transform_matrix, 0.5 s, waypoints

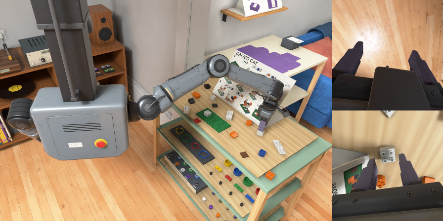R 133 -849 848, 0 0 -100, -76 65 0, 44. L 534 176 602, 0 0 -100, 0 -100 0, 94. Base. Camera -819 -205 1755, 77 -11 -62, -12 -99 2
right matrix: -0.647 -0.762 0.003 0.133 -0.762 0.647 -0.001 -0.849 -0.001 -0.003 -1.000 0.848; gripper: 0.044
left matrix: 1.000 0.000 0.000 0.534 0.000 -1.000 0.000 0.176 0.000 0.000 -1.000 0.602; gripper: 0.094
base: 0.000 0.000 0.000

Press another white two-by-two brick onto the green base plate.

right matrix: -0.660 -0.752 0.002 0.132 -0.752 0.660 -0.002 -0.849 0.000 -0.003 -1.000 0.824
